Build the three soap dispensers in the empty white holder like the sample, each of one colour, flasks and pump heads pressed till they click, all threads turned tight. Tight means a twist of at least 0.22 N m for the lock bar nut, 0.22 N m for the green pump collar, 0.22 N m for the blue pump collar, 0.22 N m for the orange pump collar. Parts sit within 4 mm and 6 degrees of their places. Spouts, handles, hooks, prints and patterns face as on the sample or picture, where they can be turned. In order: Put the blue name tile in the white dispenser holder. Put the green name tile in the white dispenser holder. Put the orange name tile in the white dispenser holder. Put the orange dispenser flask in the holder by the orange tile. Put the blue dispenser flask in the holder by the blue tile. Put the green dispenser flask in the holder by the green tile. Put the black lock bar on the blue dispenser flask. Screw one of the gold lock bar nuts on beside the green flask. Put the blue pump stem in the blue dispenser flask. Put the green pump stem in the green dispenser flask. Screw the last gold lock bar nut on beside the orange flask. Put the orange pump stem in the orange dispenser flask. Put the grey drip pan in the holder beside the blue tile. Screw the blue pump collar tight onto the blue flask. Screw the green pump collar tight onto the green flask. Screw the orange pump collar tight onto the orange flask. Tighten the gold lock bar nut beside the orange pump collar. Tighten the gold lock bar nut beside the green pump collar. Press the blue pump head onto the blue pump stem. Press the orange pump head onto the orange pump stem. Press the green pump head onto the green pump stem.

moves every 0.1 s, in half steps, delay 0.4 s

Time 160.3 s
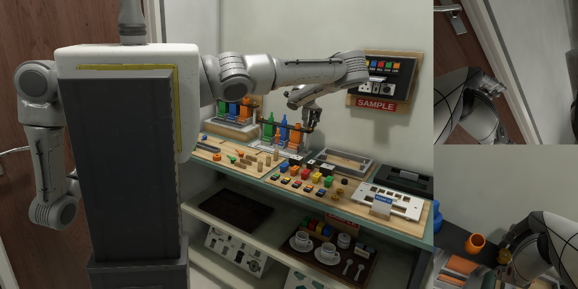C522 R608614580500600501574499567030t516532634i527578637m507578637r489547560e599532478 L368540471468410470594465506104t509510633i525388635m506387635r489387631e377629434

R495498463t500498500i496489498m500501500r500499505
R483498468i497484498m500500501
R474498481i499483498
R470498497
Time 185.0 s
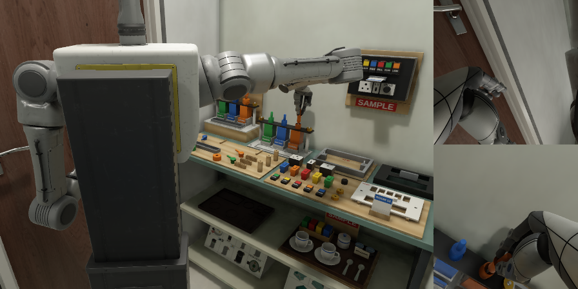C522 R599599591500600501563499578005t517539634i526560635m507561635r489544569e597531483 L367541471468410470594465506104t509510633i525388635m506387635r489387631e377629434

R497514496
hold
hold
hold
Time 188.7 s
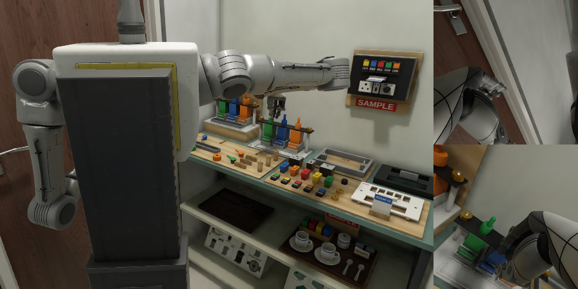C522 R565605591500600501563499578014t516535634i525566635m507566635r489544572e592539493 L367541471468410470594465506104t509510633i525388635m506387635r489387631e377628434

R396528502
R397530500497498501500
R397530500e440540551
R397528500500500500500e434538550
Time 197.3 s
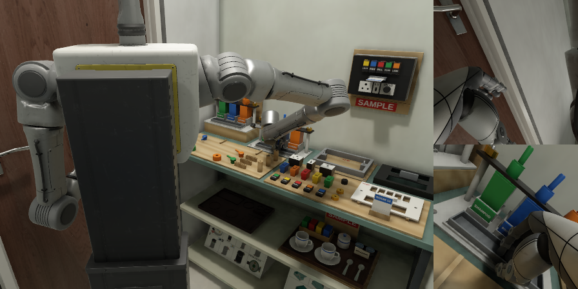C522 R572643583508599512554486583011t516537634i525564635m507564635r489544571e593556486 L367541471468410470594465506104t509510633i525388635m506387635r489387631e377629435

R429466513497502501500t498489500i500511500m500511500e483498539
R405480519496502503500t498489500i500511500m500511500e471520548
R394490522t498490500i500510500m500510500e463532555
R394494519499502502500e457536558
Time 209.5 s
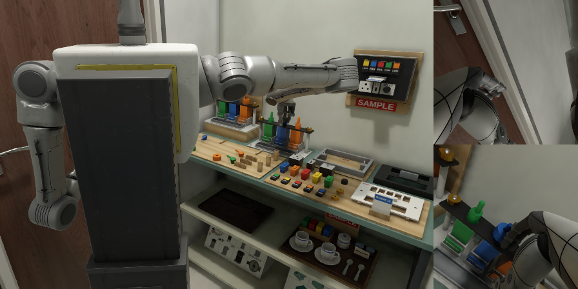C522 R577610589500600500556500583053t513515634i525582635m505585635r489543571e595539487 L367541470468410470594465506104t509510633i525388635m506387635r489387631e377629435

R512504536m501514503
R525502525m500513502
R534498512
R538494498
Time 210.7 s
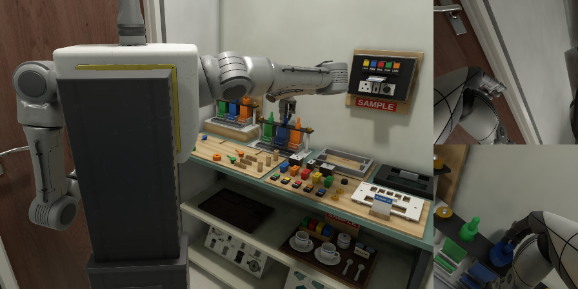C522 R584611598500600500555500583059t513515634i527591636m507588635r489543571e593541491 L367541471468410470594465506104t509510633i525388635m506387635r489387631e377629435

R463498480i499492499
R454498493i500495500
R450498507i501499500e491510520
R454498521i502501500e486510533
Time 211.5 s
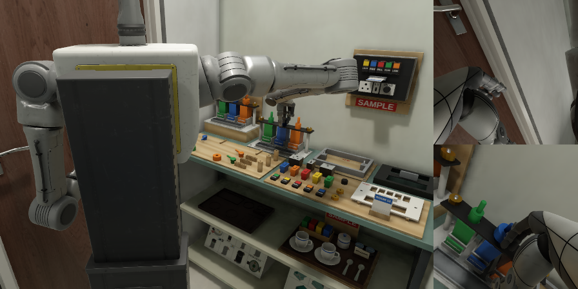C522 R577611589500600500556500583053t513515634i525582635m505586635r489543571e595539487 L367541471468410470594465506104t509510633i525388635m506387635r489387631e377629435

R511506538m502514503e484512530
R525504525m501514503
R534498512m500508501
R538494498m499502500
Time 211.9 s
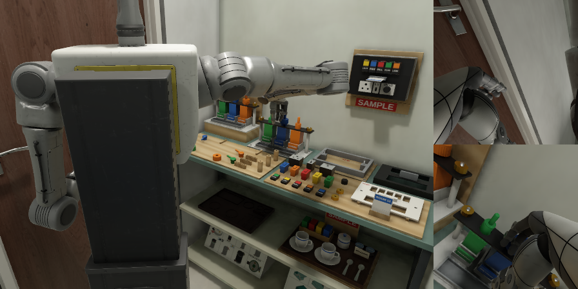C522 R572610595500600501556499583051t513515634i526586636m506578633r489543571e592542493 L367541470468410470593465506104t509510633i525388635m506387635r489387631e377629435

R537494486m499496499
R536496476m499494499
R533498470m499494499
R527500463
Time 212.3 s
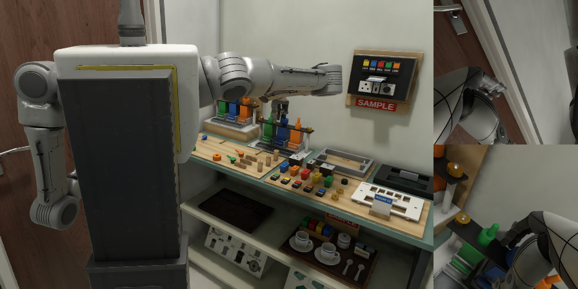C522 R577611602499600500556501583059t513515634i526587636m508593637r489543571e591543496 L368540471468410470594465506104t509510633i525388635m506387635r489387631e377629435

R516498459i499495500
R503498458i499493499
R489498462i499492499
R472498471i499492499
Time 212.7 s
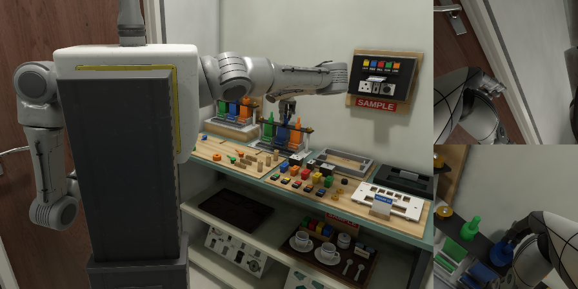C522 R584611598500600500555500583059t513515634i527591636m507588635r489543571e593541492 L367541471468410470594465506104t509510633i525388635m506387635r489387631e377629435

R462498482i500494500
R456498492i501498500
R450498507
R454498521i502503501
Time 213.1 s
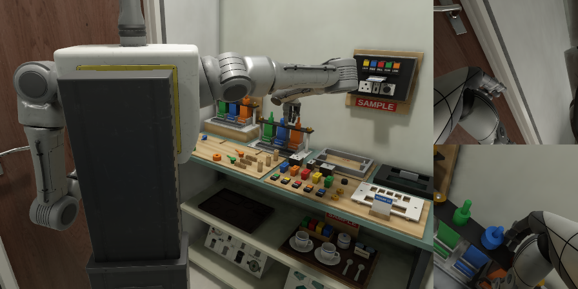C522 R586612589500600500556500583056t513515634i525586635m506587635r489543571e597538484 L367540471468410470594465506104t509510633i525388635m506387635r489387631e377629435

R463500530i501504501
R468502537m502505501
R480502544m502510502e479514543
R498504545m503513503
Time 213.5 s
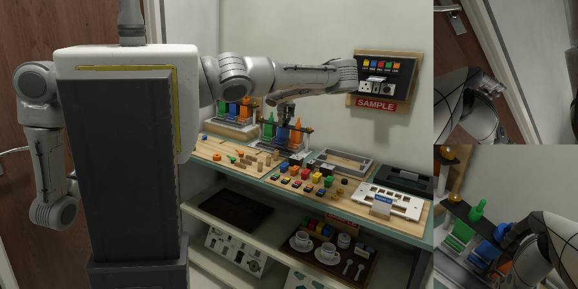C522 R577611589500600500556500583053t513515634i525583635m505585635r489543571e595540487 L367541471468410470594465506104t509510633i525388635m506387635r489387631e377629435

R513506539m502514503
R525504525m501514502
R533498511
R540496502t500502500i499499500m499500499
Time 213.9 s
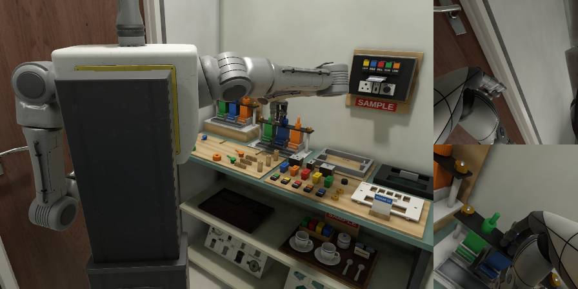C522 R571611595500600501556499583051t513515634i526586636m506578633r489543571e592543493 L367541470468410470593465506104t509510633i525388635m506387635r489387631e377629435

R548500499t500506500i499497500m499494499r500500499
R543502501t501511499i499494499m499491499r500500497
Rt500501500i500499500m499499500r500500501
R503498499m499499500r500500501
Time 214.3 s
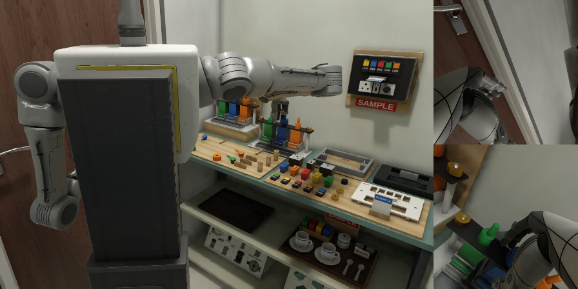C522 R576612602500600500556501583058t513515634i526586636m508593636r489543571e590544496 L367540471468410470594465506104t509510633i525388635m506387635r489387631e377629435

Rm500497500
hold
R499496497
Rm500499500
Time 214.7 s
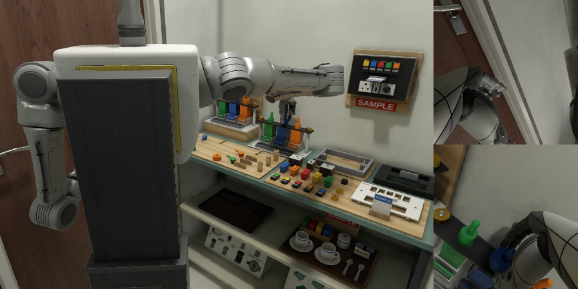C522 R584613602499600500556501583047t514521634i525582635m507587635r489543570e591544495 L367541471468410470594465506104t509510633i525388635m506387635r489387631e377629435

hold
R499496497
hold
hold
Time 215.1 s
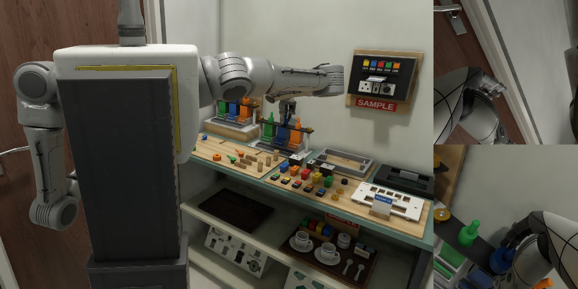C522 R584613602500600500556500583050t513518634i525584636m507584635r489543571e591544495 L367541471468410470594465506104t509510633i525388635m506387635r489387631e377629435

hold
R490494490t500497500i500503500m500503500
R484492480
R498492471
R517496466
R519498460
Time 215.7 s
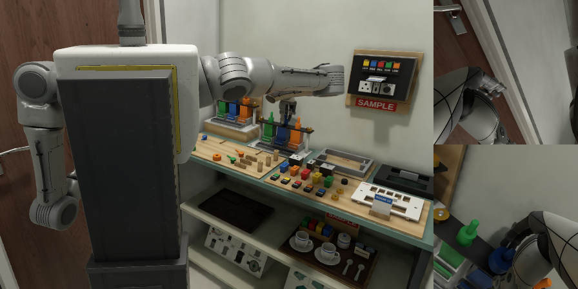C522 R585613602500600500556500583050t513518634i525584636m507584635r489543571e591544495 L367541471468410470594465506104t509510633i525388635m506387635r489387631e377629435

R510500457i499494499
R494500458498502499500i499492499
R480498462i500491499
R466498470i500492500
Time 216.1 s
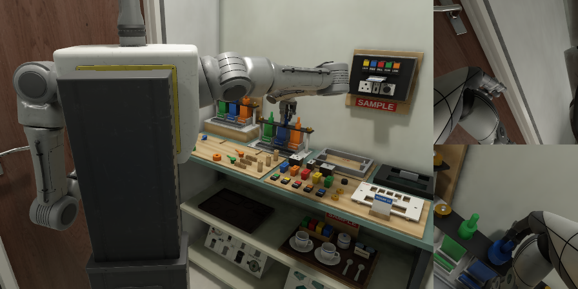C522 R585612598500600500556500583058t513515634i526592636m507587635r489543571e593542491 L367541471468410470594465506104t509510633i525388635m506387635r489387631e377629435

R456498480i501493500e500496500
R452498496i501497500e494502515
R450500511i501501500
R454500525i500504500
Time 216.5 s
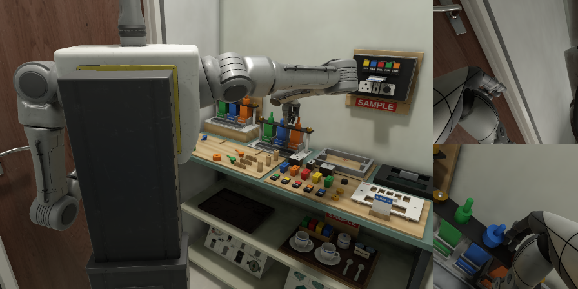C522 R585612589501600500557500582056t513515634i525588635m507587635r489543571e596539485 L367540471468410470594465506104t509510633i525388635m506387635r489387631e377629435

R460500535
R476502544i500503500m502505501
R494504545m501507501
R511502542m501508502
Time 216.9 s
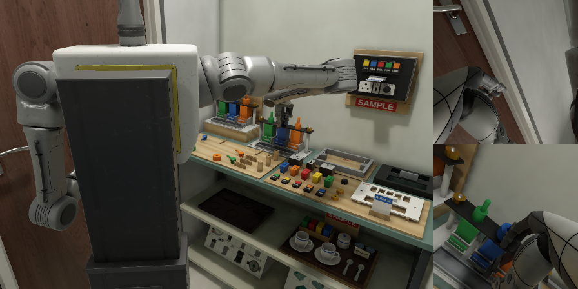C522 R575612589501600500557500582052t513515634i526583635m506584635r489543571e595541488 L367541471468410470594465506104t509510633i525388635m506387635r489387631e377629435

R523502533m500509502
R533498523
R537498511
R542498498
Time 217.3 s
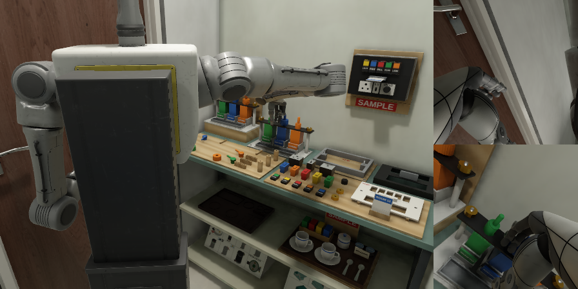C522 R571612597501600500556500583053t513515634i526586635m507582634r489543571e591544494 L367541471468410470593465506104t509510633i525388635m506387635r489387631e377629435

R545498484m499498499
R541496470m500496499
R532494463
R517496457m500498500
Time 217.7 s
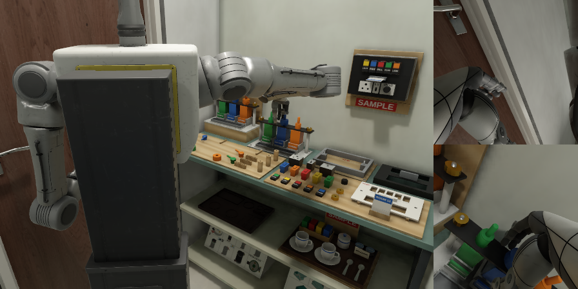C522 R577612603500600499556500583057t513515634i526586635m507591636r489543571e590545497 L367541471468410470594465506104t509510633i525388635m506387635r489387631e377629435

R504498456i500499501
R488498459i500497501e512480475
R476498461
R464496471i500495500
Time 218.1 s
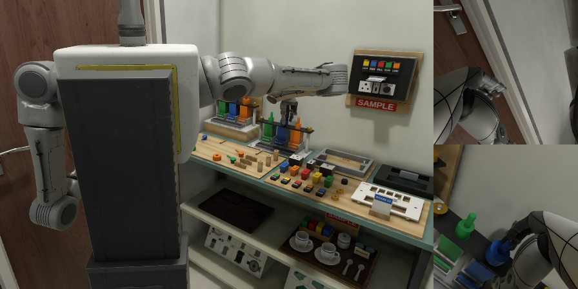C522 R586612598500600500556500583056t513515634i526588635m507587635r489543571e593542491 L367541471468410470594465506104t509510633i525388635m506387635r489387631e377629435

R456498480i500494500
R451498498
R449498513
R455498528i500502499
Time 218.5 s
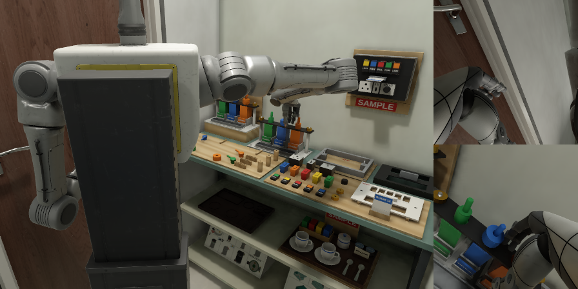C522 R585612589501600500557500582057t513515634i525590636m507587635r489543571e596538485 L367540471468410470594465506104t509510633i525388635m506387635r489387631e377629434

R462498536
R477502542i500502500
R493502546m502506501
R509502542m501509501
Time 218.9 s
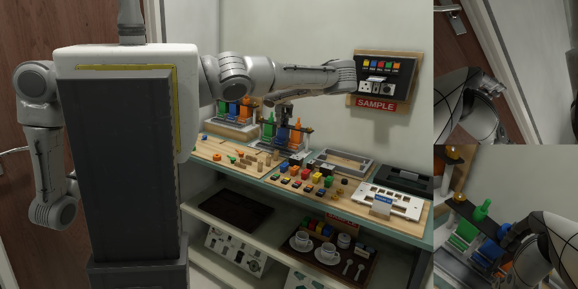C522 R576612588501600500557500582054t513515634i525584636m506586635r489543571e595540486 L367541471468410470594465506104t509510633i525388635m506387635r489387631e377629435

R523502533m501509502
R531498522m500506501
R538496514502498501500t500502500i500498499m499500500
R536498506502486501500i500499500
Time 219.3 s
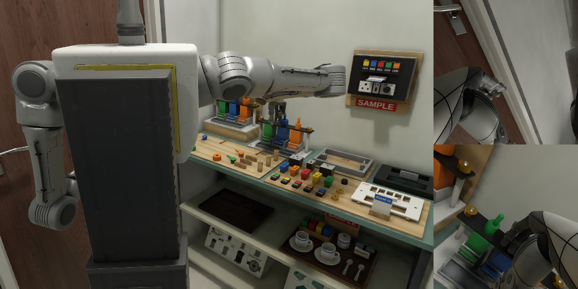C522 R571612597500600500556500583052t513515634i525586636m507581634r489543571e591545494 L367541471468410470593465506104t509510633i525388635m506387635r489387631e377629435

R531498497501474498500t500507500i500497500m499495499r500500499e511482483
R528496495501468498500t501512499i500495500m500494499r500500497
R523496495502470501500t500501500i500499500m500499500r500500501
R515498494502482501500m500500501r500500501
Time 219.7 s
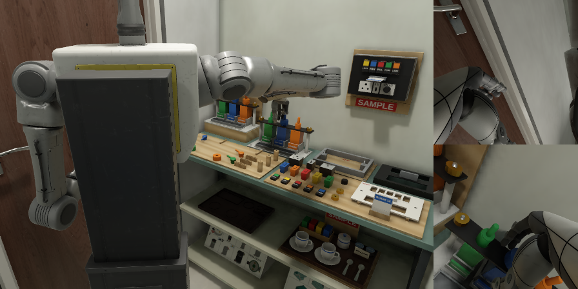C522 R577612603500600500556500583056t513515634i525586636m508590636r489543571e589546497 L367541471468410470594465506104t509510633i525388635m506387635r489387631e377629435

R505498496500494500500m500499500
Rm500498500
hold
Rt500499500
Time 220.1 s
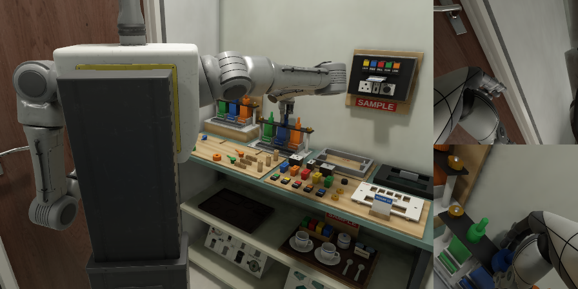C522 R583613603500600500537500593043t514524634i525582635m507584635r489543569e592542493 L367541471468410470594465506104t509510633i525388635m506387635r489387631e377629434

hold
hold
hold
R496498498
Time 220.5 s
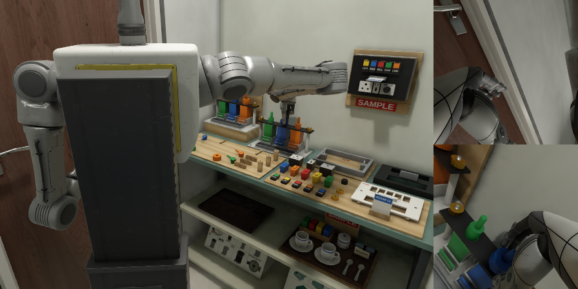C522 R584613602500600500534500594049t513518634i525584635m507584635r489543571e592541493 L367541471468410470594465506104t509510633i525388635m506387635r489387631e377629434

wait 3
R499496497t501503500i500497500m500497500
Rt501505500i500495500m500495500
Rm500495500
R499496497502498501500t501504500i500495500m500495500
Rt501504500i500495500m500495500
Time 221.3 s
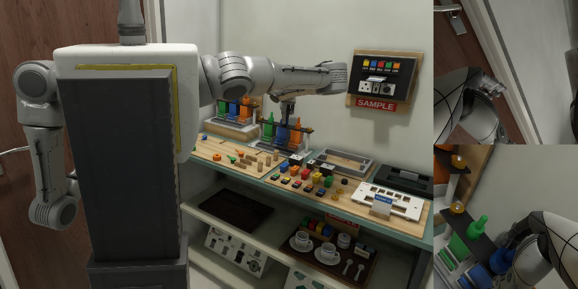C522 R584613602500600500534500594049t513518634i525584635m507583635r489543571e592542493 L367541471468410470594465506104t509510633i525388635m506387635r489387631e377629434

R498496499500502500500i500495500m500495500
R496498498500506500500t501503500i501500500m500501500
R496498498500508500500t500505499i500497499m500497499
R497496496500518500500t502521495i499490498m500490497r500501498
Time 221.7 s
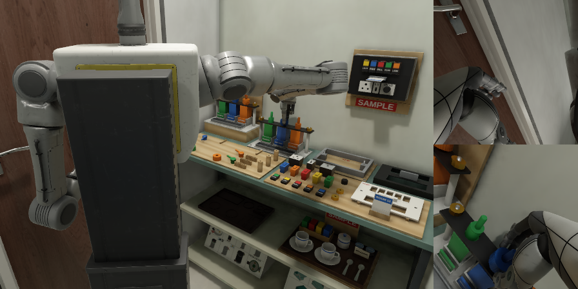C522 R584613602500600500534500594038t514523634i525578635m507578635r489543571e593541492 L367541471468410470594465506104t509510633i525388635m506387635r489387631e377629434

R499496497501528498500t503533489i498482495m499482494r500500497
R496496498501534498500t504537486i497480494m499480492r500500497
R496496498500534500500t504537485i497479493m499480492r500500497
R496496498500522500500t504537485r500500497
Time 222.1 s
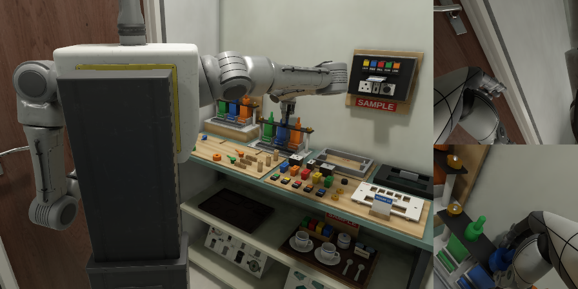C522 R584613602500600500541500591033t515526634i526576635m507576635r489543571e592542493 L367541471468410470594465506104t509510633i525388635m506387635r489387631e377629434

Rt504537486i497479494r500500497
Rt504537486r500501497
Rt504537485r500501497
R498496499500506500500t504537485r500501497
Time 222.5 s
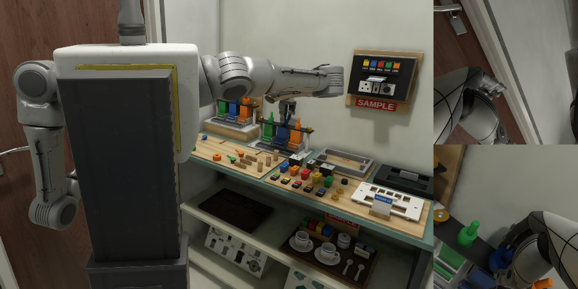C522 R584613602500600500559500581030t515528634i527574635m506574635r489544567e591545495 L367541471468410470594465506104t509510633i525388635m506387635r489387631e377629434

R496496498500524500500t504537485r500501497
R496496498500542500500t504537485
R496496498500532500500t504537485r500501498
Rt504537485r500501499e492500514
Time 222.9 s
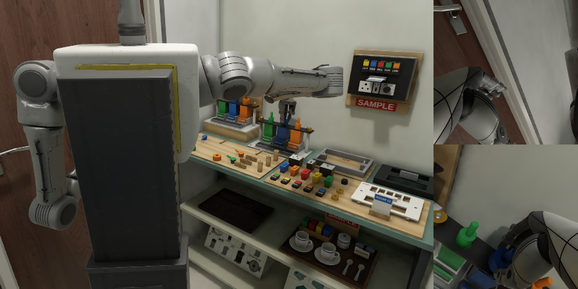C522 R584613602500600500561500580030t515528634i527574635m506574635r489545563e590545496 L367541471468410470594465506104t509510633i525388635m506387635r489387631e377629434

Rt504537485i495480493
Rt504537485
R497496496500508500500t505543481i495476492m499478491
R496496498500526500500t507551473i494472489m499474488
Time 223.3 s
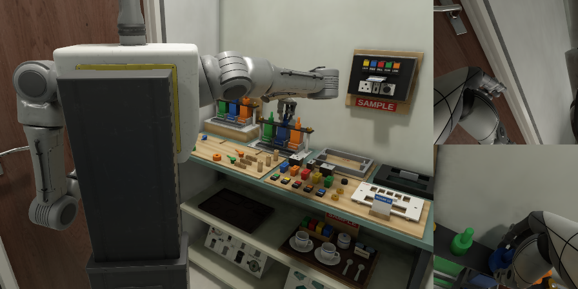C522 R584613602500600500574500567030t515528634i528573636m507574635r489546560e588547498 L367541471468410470594465506104t509510633i525388635m506387635r489387631e377629434

R496496498498540499500t505541482i495478492m499479491
R496496498498532499500t501515496i498493498m500493498
Rt500499500i501500500m501500500
Ri500501500m501500500
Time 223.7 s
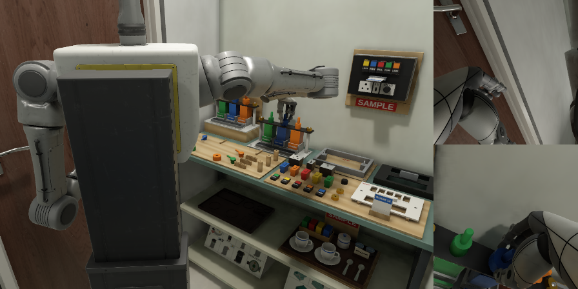C522 R584613602499600501576500564030t515528634i528573635m506574635r489546560e588546499 L367541471468410470594465506104t509510633i525388635m506387635r489387631e377629434

Rt500499500i500501500m500500499
Ri500501500
Rt500498500i500502500m499502500
R499498497t499493500i499506500m500506500r500499503
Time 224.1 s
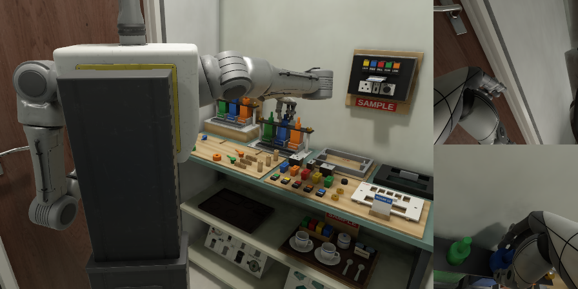C522 R584612603500600500586500551033t515526634i528574636m507576636r489546560e585548503 L367541471468410470594465506104t509510633i525388635m506387635r489387631e377629434

Rt499494500i498507500m500507500r500498506
Rt499497500i498504500m500504500r500498508
Ri499500500m500499500r500498507
Rt500501500i499498500r500499505
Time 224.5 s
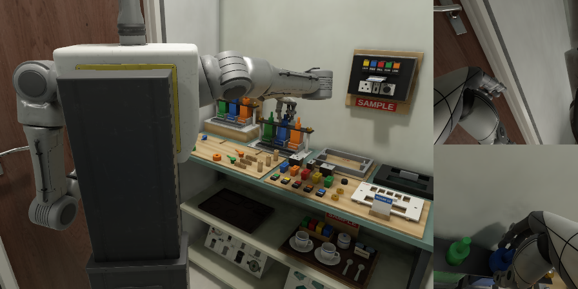C522 R584612602500600500586500550039t514523634i528578636m506579635r489546561e585549503 L367541471468410470594465506104t509510633i525388635m506387635r489387631e377629434

hold
R497494496r500500502
R497488496501498498500t500502500i500497500m500499500
R499478497501484498500t501505500i500494500m500495500
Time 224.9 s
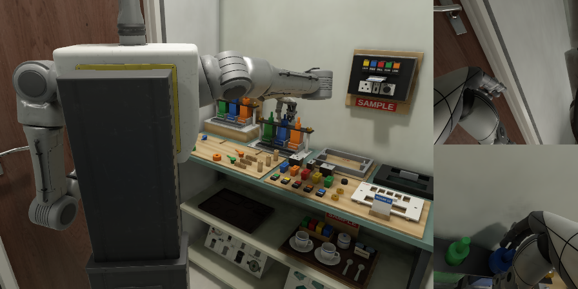C522 R584613602500600500586500550046t514520634i526582636m507582635r489543569e585549503 L367541471468410470594465506104t509510633i525388635m506387635r489387631e377629434

R498472499500470500500t501508500i500491500m500492500
R499480497500464500500t502510500i500494500m500490500
R497492496502464501500t501504500i500494500m500495500
R499496497502464501500t500503500i500496500m500495500
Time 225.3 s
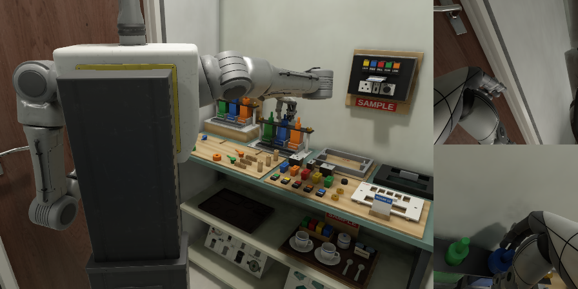C522 R584611602500600500585500552042t514521634i526579636m507580635r489543571e585548503 L367541471468410470594465506104t509510633i525388635m506387635r489387631e377629434

R498498499500466500500t500499500i500498500m500499500
R498504499500478500500t501512497i499493498m500494498r500500499
R497512496t503528490i498486495m500487494r500500497e501498498
R497518496t504537484i497481493m499482492
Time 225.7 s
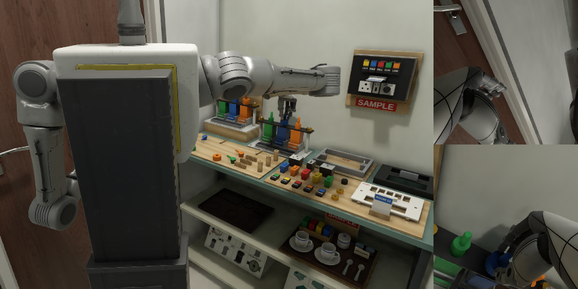C522 R584608602500600500566500575025t515530634i526570636m507571635r489543571e590544497 L367541471468410470594465506104t509510633i525388635m506387635r489387631e377629434

R497524496t503531487i498483494m499489495r500500497
R499530497t502523492i498486496m500497500r500500497
R498536499t501517495i498489497m501501501r500500497
R498538499t501511497i499492498m501504502r500500497
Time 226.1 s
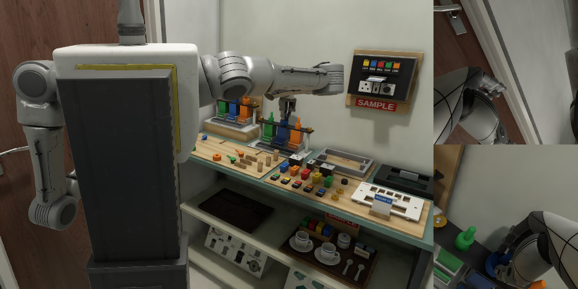C522 R584609602501600501558499581014t516534633i526569635m506560631r489543569e591543495 L367541470468410470593465506104t509510633i525388635m506387635r489387631e377629434

Rt500508498i499494499m500506503r500501497
R497530501t500505499i499496499m500507503r500501497
R496522503t500503499i499497499r500501497
R495516504t500502500i500498500m500504501r500501498
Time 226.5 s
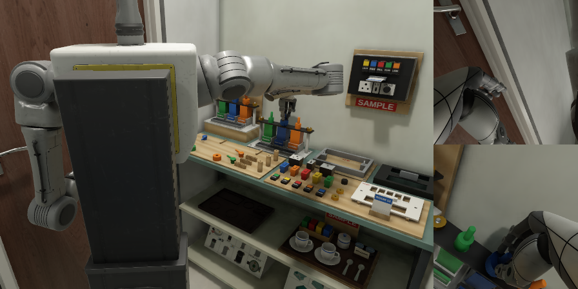C522 R584609602501600502559498581013t516534633i526569635m506559631r489543566e591544496 L367541470468410469593465506104t509510633i525388635m506387635r489387631e377629435

R494510503t500503499i500498500m500503501r500501500
R493508501t500509498i500497499m500501500
R493508501t501516495i499494498m500497499
Rt501517495m500496499r500501499
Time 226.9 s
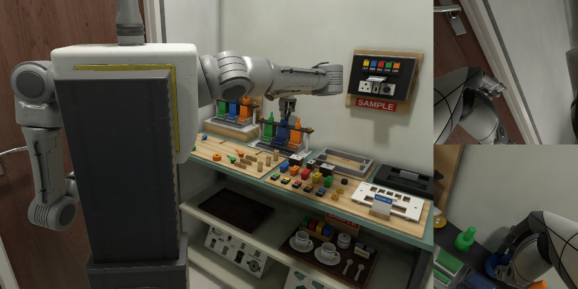C522 R584609603501600501558499581017t516532634i525568635m506564633r489544562e590544496 L367541470468410470593465506104t509510633i525388635m506387635r489387631e377629435

Rt502520494i499492498m500495498
R493506501t502519494m500497499
R495500497t501513496i499496499m500502500r500499501
R497490494t500502499i500503500m501511503r500499505
